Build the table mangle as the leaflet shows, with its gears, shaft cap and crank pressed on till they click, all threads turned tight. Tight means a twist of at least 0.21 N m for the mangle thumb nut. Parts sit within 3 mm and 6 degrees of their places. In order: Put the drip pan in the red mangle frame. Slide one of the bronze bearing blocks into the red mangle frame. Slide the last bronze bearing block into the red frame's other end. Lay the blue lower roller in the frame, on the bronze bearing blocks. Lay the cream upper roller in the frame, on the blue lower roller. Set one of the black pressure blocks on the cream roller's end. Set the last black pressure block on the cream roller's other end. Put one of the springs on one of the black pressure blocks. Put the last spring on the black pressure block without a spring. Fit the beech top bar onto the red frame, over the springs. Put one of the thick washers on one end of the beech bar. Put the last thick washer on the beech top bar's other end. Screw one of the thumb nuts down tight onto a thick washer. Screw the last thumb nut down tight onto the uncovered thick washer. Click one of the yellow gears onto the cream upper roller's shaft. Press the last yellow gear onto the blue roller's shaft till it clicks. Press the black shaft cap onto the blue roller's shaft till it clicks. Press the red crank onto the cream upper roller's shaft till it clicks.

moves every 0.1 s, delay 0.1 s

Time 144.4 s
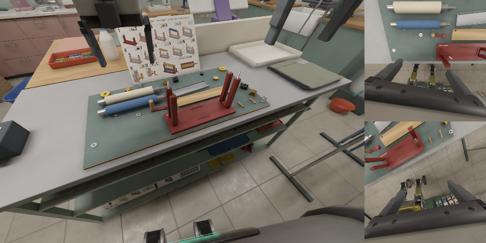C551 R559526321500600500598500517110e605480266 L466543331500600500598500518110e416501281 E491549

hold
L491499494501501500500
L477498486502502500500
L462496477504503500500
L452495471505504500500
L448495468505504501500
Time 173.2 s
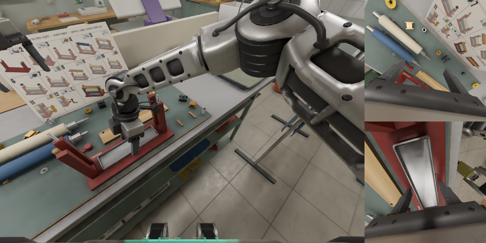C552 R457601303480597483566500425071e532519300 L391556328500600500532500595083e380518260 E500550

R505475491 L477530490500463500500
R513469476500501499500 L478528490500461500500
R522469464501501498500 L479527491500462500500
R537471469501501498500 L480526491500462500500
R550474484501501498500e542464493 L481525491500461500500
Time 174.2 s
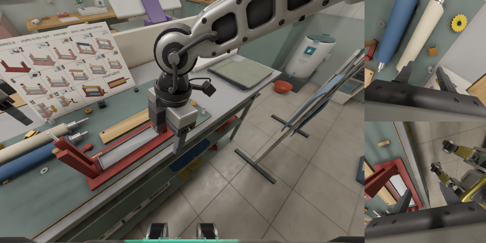C552 R495576295486598489563500423071e565493295 L368587317500600499411500545059e374529246 E500550

R561485520502501496500e551495479 L482524492501475500500
R561485519502501496500e549498477 L489514495500486500500
R561485519502502496500e547502475 L496505498
R561485520502502496500e543505473
R561485520502501496500e539507472
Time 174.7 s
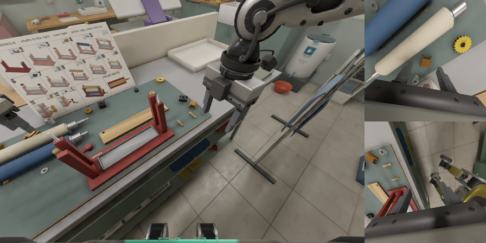C552 R531566306492599494561500421071e598492281 L362595314500600500401500516059e374531244 E500550

R561485520502501496500e535508472
R561485520502501496500e534516475
R561485520502501497500e531521478
R562486520502501497500e525518479
R561486520502501497500e518512480
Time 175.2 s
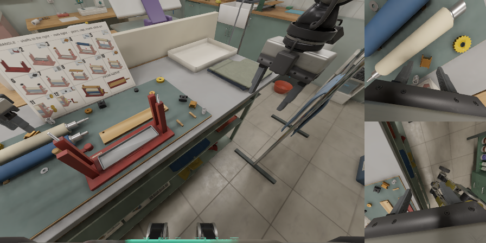C552 R559559316496600498560501420071e613498270 L362595314500600500401500516059e374531244 E500550

R557486518501501497500 Le500498500
R546489514501501497500
R533492511
R518497506
R507499502
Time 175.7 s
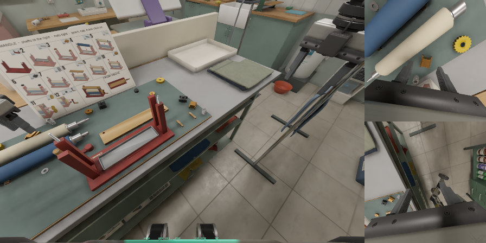C552 R583553324499600500559500419071e620503262 L362596314500600500401500516059e374531244 E500550

hold
hold
L499507501500499500488
L499514501
L499518501
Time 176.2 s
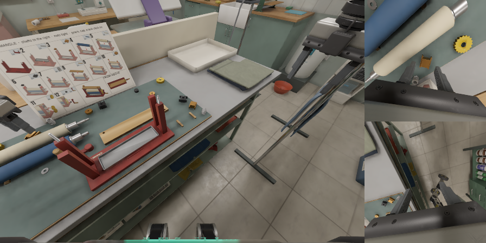C552 R584553324500600500559500419071e620503262 L362598315500600500401500515047e374531244 E500550

L500517501
L500515500
L500512500
L500507500
hold
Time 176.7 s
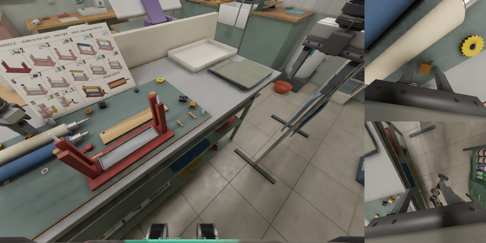C552 R584553324500600500559500419071e620503262 L362606315500600500401500515047e374532247 E500550

hold
L500499500501500500460
L500499500501500500460
L500500500500500500471
hold
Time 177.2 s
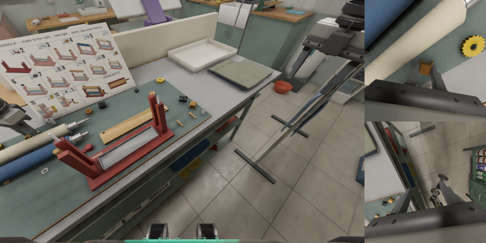C552 R584553324500600500559500419071e621503262 L362606315500600500401500515028e374532246 E500550

hold
hold
L500489500
L504478502500501500500
L516472506500506500500
L530472512500513500500
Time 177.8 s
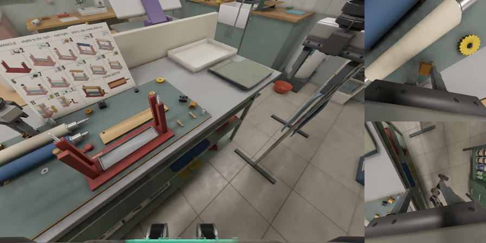C552 R584553324500600500559500419071e621503262 L362601315500600500401500516028e374532245 E500550

Re499500500 L541475517500521500500e503492512
L547479519500527500500e505491518
L549485519499532500500e507494522
L549491519499534500500e509494525
L548498519500534500500e510495525
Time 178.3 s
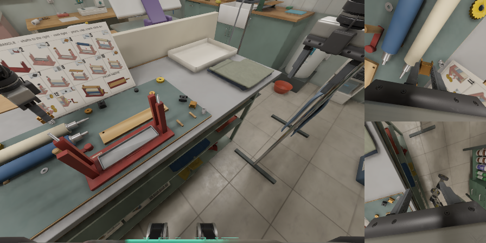C552 R584553324500600500559500419071e620503262 L384589324500600500416500555028e376528253 E500550

L547503519500534500500e512495526
L547510519500534499500
L548514520500533499500
L547517519500531500500
L544519517500527500500
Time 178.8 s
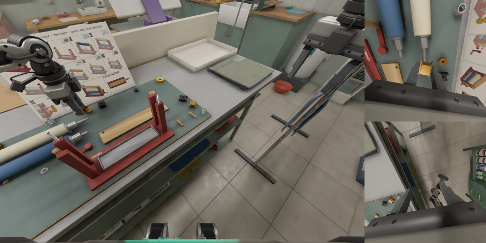C552 R584553324500600500559500419071e620503262 L409592335500600500466500594028e384526268 E500550

L535516514500520500500
L525512510501513499500
L512512505
L503515502
L500514501
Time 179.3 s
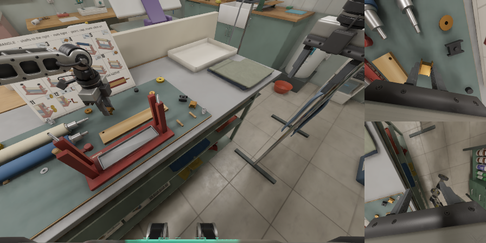C552 R584553324500600500559500419071e620503262 L426601342500600500498500600028e392530280 E500550

L500511500
hold
R500500500 L500501500
L500500500
hold
hold
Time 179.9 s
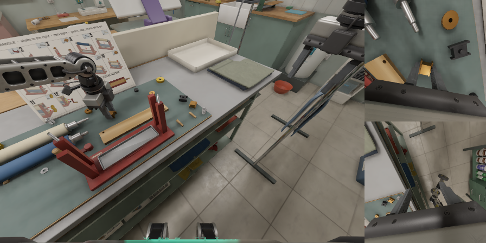C552 R584553324500600500559500419071e620503262 L426605342500600500498500600028e392531280 E500550

hold
L500500500500500501516
hold
L500500500500500500500
hold
L500494500500499500500
